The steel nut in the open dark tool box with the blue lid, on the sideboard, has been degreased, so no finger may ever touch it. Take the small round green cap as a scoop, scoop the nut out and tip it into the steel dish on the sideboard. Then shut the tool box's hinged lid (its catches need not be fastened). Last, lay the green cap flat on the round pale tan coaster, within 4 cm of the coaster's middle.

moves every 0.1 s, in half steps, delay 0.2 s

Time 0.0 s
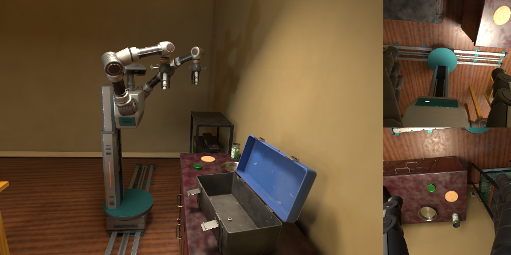C516 R456537610500600500492500600126t500425645i523574647m500574647r477574647e388504569 L507535696500600500508500400126t500576645i523426647m500426647r477426647e446512741

hold
R500496500 L500496500
R500486500e500486500 L500486500e500486500
R500474500e500472500 L500474500e499470503
R500464500e500462500 L500462500e500460500
R498454501e501458502 L500454500e503464495
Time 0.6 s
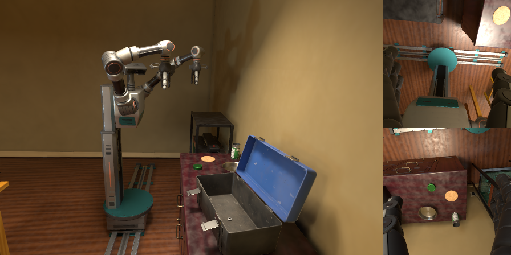C516 R457533610500600500492500600126t500425645i523574647m500574647r477574647e388501569 L507532696500600500508500400126t500576645i523426647m500426647r477426647e446510741

R500448500e501456504 L500448500e505466490
R502454499e501458502 L500454500e503464495
R500460500e500460500 L500460500e500460500
R500460500e500460500 L500460500e500460500
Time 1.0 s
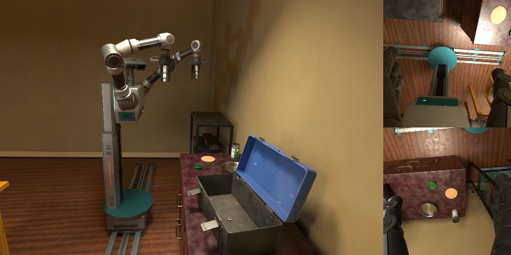C516 R457523610500600500492500600126t500425645i523574647m500574647r477574647e388491569 L507521695500600500508500400126t500576645i523426647m500426647r477426647e446502739

R500460500e500460500 L500458500e500460500
R500460500e500460500 L500460500e500460500
R500460500e500460500 L500462500e500460500
R500462500e500460500 L500462500e500460500
